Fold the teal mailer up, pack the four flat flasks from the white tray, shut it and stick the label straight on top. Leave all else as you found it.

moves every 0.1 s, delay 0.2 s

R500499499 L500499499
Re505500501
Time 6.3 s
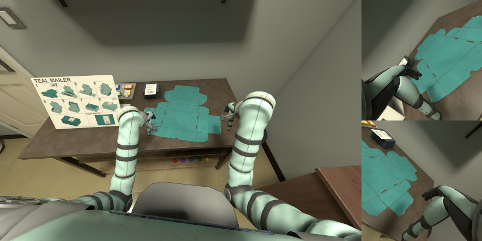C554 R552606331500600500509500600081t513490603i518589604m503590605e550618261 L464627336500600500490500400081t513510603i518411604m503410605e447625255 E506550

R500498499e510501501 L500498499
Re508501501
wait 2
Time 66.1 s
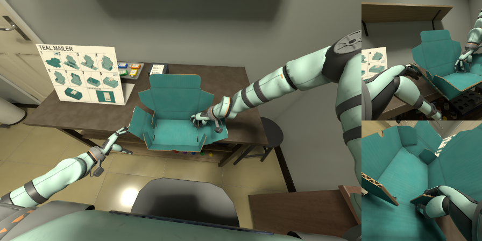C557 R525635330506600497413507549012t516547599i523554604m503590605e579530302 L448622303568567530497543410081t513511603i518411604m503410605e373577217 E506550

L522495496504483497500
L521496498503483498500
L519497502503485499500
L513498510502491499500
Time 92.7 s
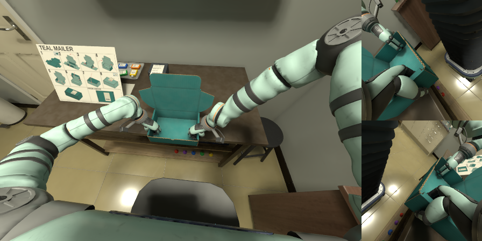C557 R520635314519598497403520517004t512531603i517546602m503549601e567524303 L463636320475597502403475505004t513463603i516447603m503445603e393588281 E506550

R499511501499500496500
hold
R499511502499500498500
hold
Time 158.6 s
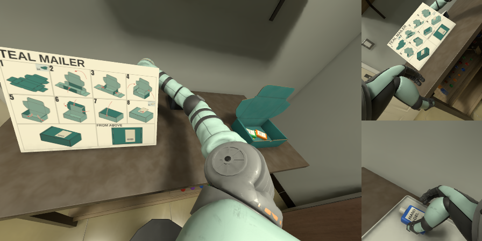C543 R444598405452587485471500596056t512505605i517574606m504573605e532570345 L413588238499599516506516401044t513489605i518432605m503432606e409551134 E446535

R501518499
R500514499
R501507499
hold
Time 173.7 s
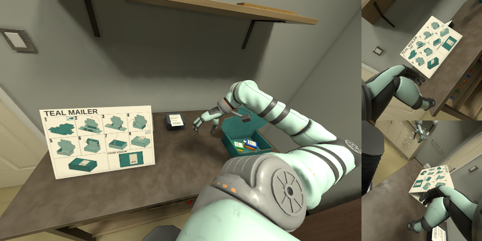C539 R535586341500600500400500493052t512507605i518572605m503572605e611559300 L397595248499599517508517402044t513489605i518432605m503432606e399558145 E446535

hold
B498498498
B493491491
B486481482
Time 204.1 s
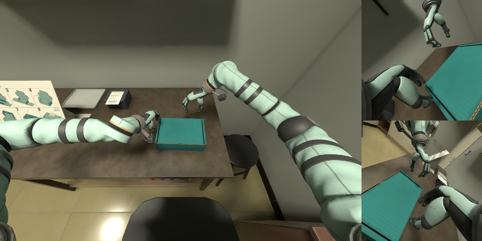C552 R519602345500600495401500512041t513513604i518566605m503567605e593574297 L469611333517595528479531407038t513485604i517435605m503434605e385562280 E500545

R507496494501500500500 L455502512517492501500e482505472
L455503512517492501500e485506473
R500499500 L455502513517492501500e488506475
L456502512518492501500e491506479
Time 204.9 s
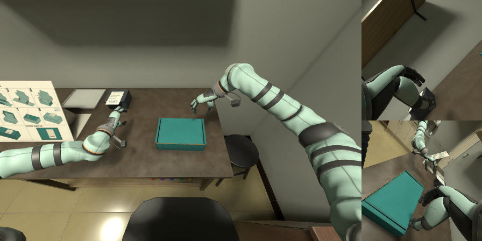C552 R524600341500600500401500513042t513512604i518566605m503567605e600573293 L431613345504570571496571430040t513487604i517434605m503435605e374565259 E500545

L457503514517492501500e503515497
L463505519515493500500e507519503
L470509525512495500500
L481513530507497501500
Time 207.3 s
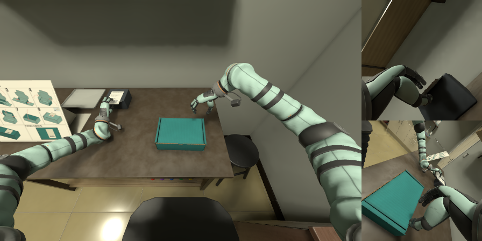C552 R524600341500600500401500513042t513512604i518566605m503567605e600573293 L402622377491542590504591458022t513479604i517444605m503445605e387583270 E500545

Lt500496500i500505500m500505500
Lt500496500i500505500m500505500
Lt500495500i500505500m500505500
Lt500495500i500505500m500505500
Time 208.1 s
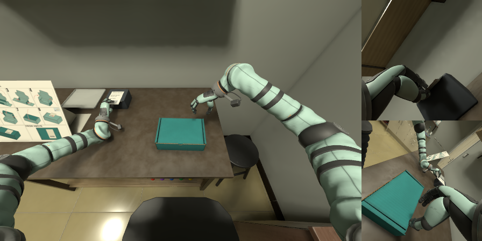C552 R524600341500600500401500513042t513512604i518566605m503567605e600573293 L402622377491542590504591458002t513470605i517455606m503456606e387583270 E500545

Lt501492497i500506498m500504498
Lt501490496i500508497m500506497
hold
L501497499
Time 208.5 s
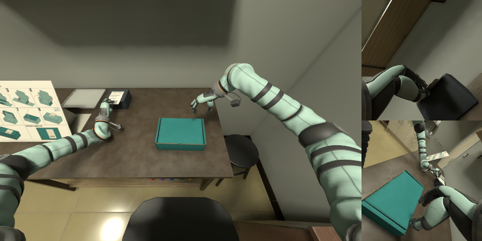C552 R524600341500600500401500513042t513512604i518566605m503567605e600573293 L402622377491542590504591458000t513468604i518457606m503456606e387583270 E500545

L501491496
L501484491
L502475485m501504498
L502467483
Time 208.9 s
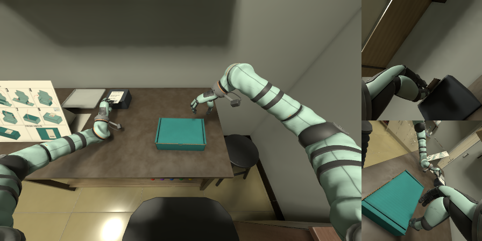C552 R525600341500600500401500513042t513512604i518566605m503567605e600573292 L402620376491542590504591458000t513467604i518458605m503458605e386582269 E500545

L502464482e483476488
L504462481e484474488
L514466480e488480488
L526473478e493487492
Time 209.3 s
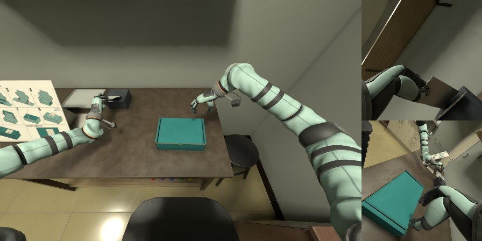C552 R525600341500600500401500513042t513512604i518566605m503567605e600573293 L403603368491543590504590458000t513467604i518458605m503458605e376570262 E500545

L538485478
L545495479501501500500
L548500480
L549500481e513523511
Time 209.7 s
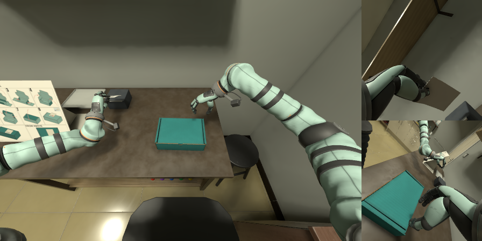C552 R525600341500600500401500513042t513512604i518566605m503567605e600573293 L416597360491542590504591458000t513467604i518458605m503458605e375568260 E500545

L549500481501501500500e516523513
L549500480e519526512
L549499479501501500500e522529512
L548499480e525530512
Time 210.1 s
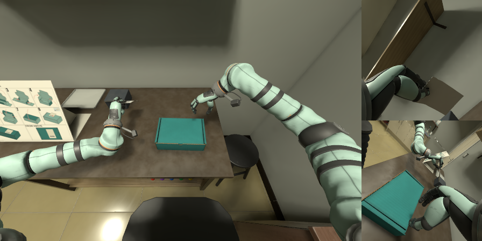C552 R524600341500600500401500513042t513512604i518566605m503567605e600573293 L438597351491542591504591458000t513467604i518458605m503458605e380578264 E500545

L548500481501501500500e529530512
L548500480e532529511
L548500480e535528511
L548500480501501500500e538526510
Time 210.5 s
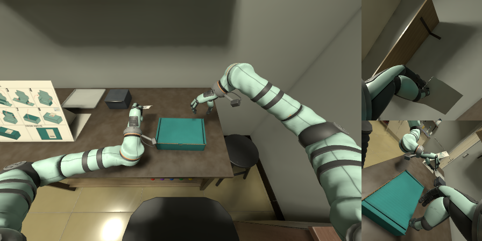C552 R524600341500600500401500513042t513512604i518566605m503567605e600573293 L462598342492541591503591459000t513467604i518458605m503458605e395594270 E500545

L548500480e540524508
L548500480t502492497i498507497e543522506
L548499480e544519504
L548499480501502500500e545516503
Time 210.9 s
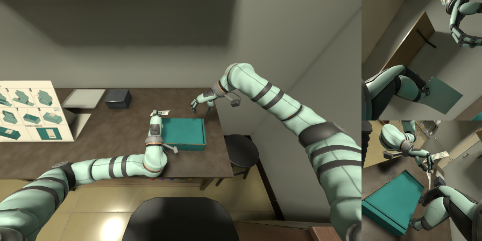C552 R524600341500600500401500513042t513512604i518566605m503567605e600573293 L483598333492540591503592460000t513467604i518458605m503458605e413606273 E500545

L548500480e545514501
L543500481e543511499
L526499488e526505499
hold
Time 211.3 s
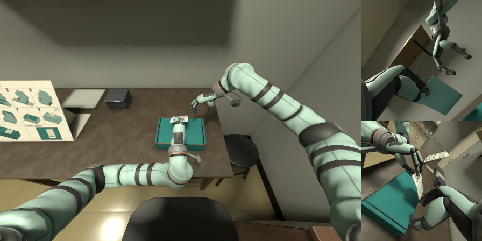C552 R524600341500600500401500513042t513512604i518566605m503567605e599573293 L504598325493539592503592461000t513467604i517458605m503458605e433612273 E500545

L499499499
hold
hold
hold
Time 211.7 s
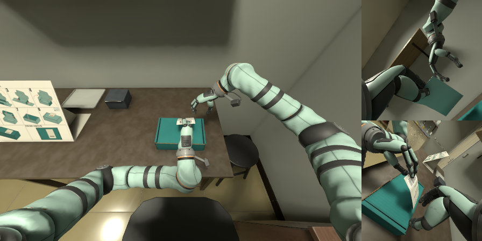C552 R524600341500600500401500513042t513512604i518566605m503567605e599573293 L507599324494539592502592461000t513467604i516458605m503458605e435613273 E500545

L499499499
L498499498
hold
hold
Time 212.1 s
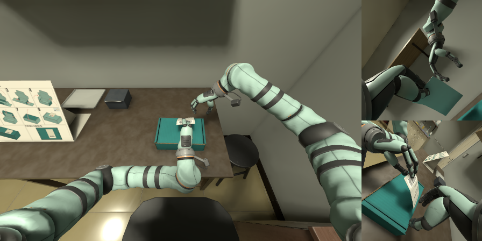C552 R524600341500600500401500513042t513512604i518566605m503567605e599573293 L506599324494539592502592461000t513467604i516458605m503458605e435613273 E500545

hold
L499511498500502504500
L499524497500504509500
L498526496501504507500
R496500499 L498523495e495501497
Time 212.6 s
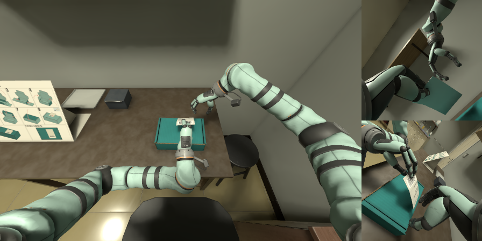C552 R524600341500600500401500513042t513512604i518566605m503567605e599573293 L506601324494539592500592461000t513467604i516458605m503458605e434613273 E500545

R481509499 L499521494500501501500
R466519500 L500518494t501491497i500506498
R461524500 L499516495
R465526499 L499514496
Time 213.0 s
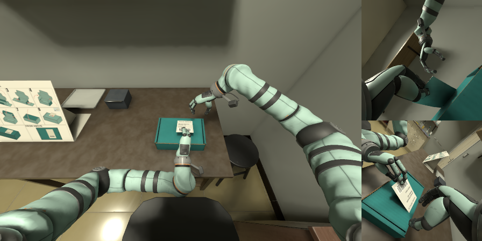C552 R519603342500600500401500513042t513512604i518566605m503567605e593576295 L506613322495538593491592462000t513467604i516458605m503458605e431614271 E500545

R479527499 L499507497
R492526499 L500501498
R499521498
R500516498
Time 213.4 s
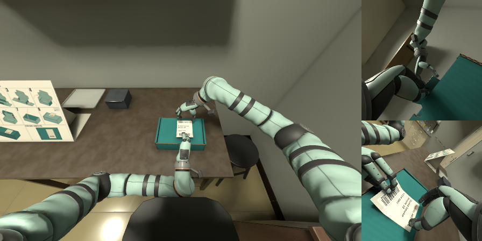C552 R507615342500600500401501513042t513512604i518566605m503567605e586583295 L506618320495538592492592462000t513467604i517458605m503458605e432615268 E500545

R500508499
Ri500501500
hold
hold
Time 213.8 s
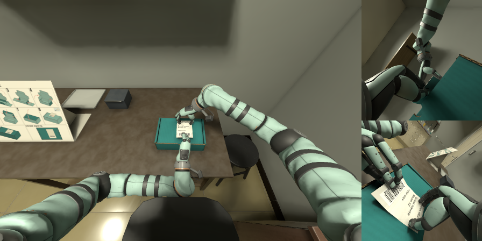C552 R507620342500600500401500513042t513512604i518566605m503566605e585585295 L506619321495538592492592462000t513467604i517458605m503458605e431615269 E500545

R500505499i500502500 L500497500t500496499i500503499m500501500
R500506499 L500496500t501500500i500499500m500501500
Rm501501501 L500496500t500501500m500499500
Rm501502502 L499496500t500502500i500498500m500498500
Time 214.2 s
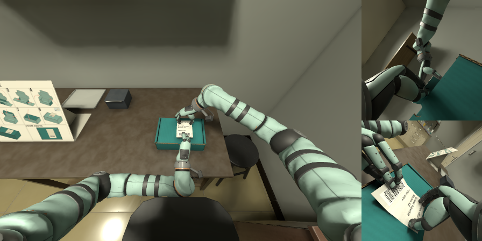C552 R507620342500600500401500513042t512511604i518566605m503566604e585585295 L506618321495538592492592462000t513467604i517458606m503458605e431615269 E500545

L499496500t500502500i500498500m500497500
R501506499i500502501 Lt500503500i500497500m500496500
Rt500502501 L500497499t500509500i500489500m500490500
Lt499510500m500491500
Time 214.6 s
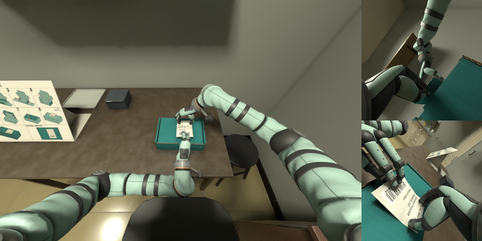C552 R507620342500600501401500513043t513511604i518567605m504566605e585585295 L506617321495538592492592462002t513470604i517456605m503456605e431615270 E500545

Lt499509499i501493500
Rm500503501 Lt499506499m500497500
L499498499
hold
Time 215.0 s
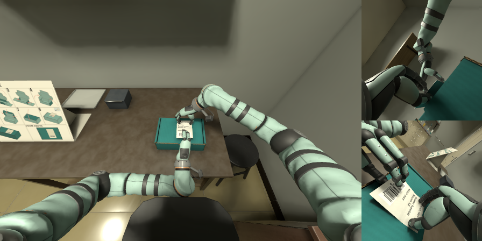C552 R507620342500600501401500513043t513512605i518567606m504566605e585585295 L506617321495538592492592462020t513479604i517446605m503447605e431615270 E500545

Ri501500499 Lt498501500
Rt500501499 L500499497
L500499496t498500501
Ri499500500 L500499495t498499500
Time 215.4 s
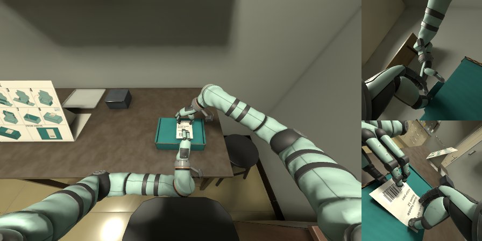C552 R507620342500600500401500513043t513512605i518568606m504567605e585585295 L506616321495538592492592462023t514481604i518446605m503446605e431615270 E500545

Rt499501500m500503502 L500499494t498499500
L500499493t499498500
Ri500499500 L499499493e501500499
L500499494t501497500e501500500
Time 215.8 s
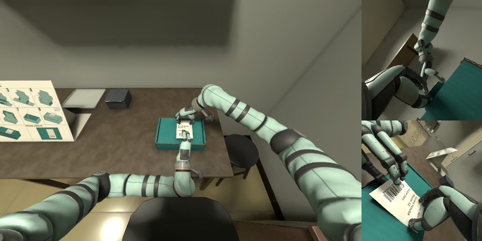C552 R507620342500600501401500513043t513512604i518567605m503566605e585585295 L506616319495538592491592462022t511480604i518446605m503446605e431616268 E500545

Rm500504502 L500499494t501496500
L500499492
Rt500502500 L500499491
L500499491
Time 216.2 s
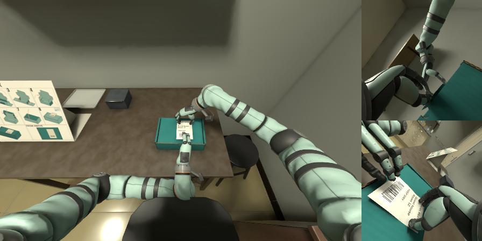C552 R507620342500600501401500513043t513511604i518567605m503566605e585585295 L506616317495538592492592462019t512478604i518446605m503446605e431616268 E500545

Rt500502501m500504503 L500499492
hold
L500499499
Rm500505502
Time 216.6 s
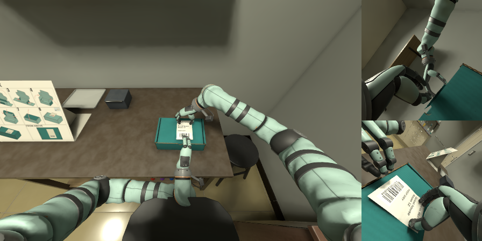C552 R507620342500600501401499513042t513512605i518567605m503566605e585585295 L506616313495538592492592462017t512476604i518446605m503446605e432617266 E500545

hold
hold
Rt500501499
hold
L499500501
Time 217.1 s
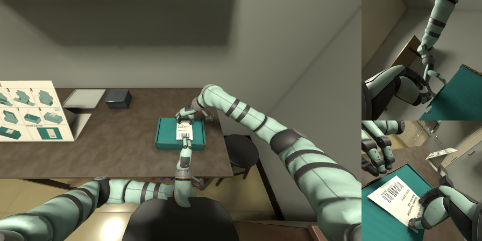C552 R507620342500600501401499513042t513512605i518567605m503566605e585585295 L506616313495538592492592462017t512476604i518446605m503446605e432617266 E500545

hold
Rm500506502
hold
hold
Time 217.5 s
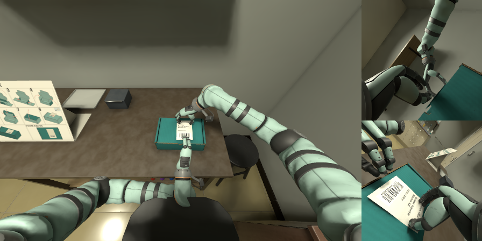C552 R507620342499600501401499513043t513512604i518567605m503566605e585585295 L506617313495538592492592462017t512476604i518446605m503446605e431617266 E500545

R500498498 L492490492t500506500i500494500m500494500
R500492494 L483482485t500512500i500489500m500488500
R498491482 L474478484t500512500i500489500m500488500e477495498
R498496473t500499500m500498499 L468476484m500493500e472492499
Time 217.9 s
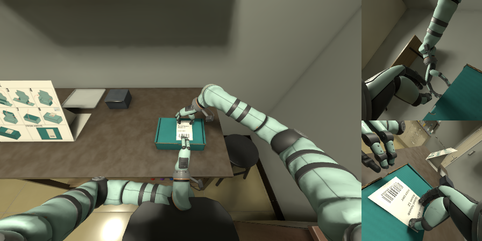C552 R507619341500600500401500513044t513513604i518567605m503571607e586585294 L503613309495538592491592461028t512481604i518440606m503440605e428617264 E500545

R499505478m500495498 L467475485e470491498
R500511490 L467476486e470490496
R500508497 L466477487500499500500i500499500e469489495
L468478489e472488495
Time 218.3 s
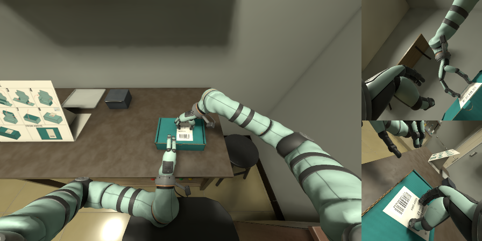C552 R506621333500600501401500513043t513512604i518567605m503568605e589587292 L489603303496538592491592461043t512488604i518434605m503433605e415613263 E500545

R501497498 L481486493
R501491494m501499501 L494495498
R500491482
R500497471
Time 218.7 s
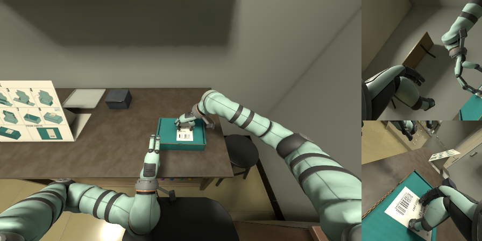C552 R507619332500600500401500513043t512511604i518567605m503567605e591586292 L480597300495539592492592461043t512489604i518433605m503433605e407610262 E500545

R500506478
R499511490e499512493
R499508497
R500505498m500501500
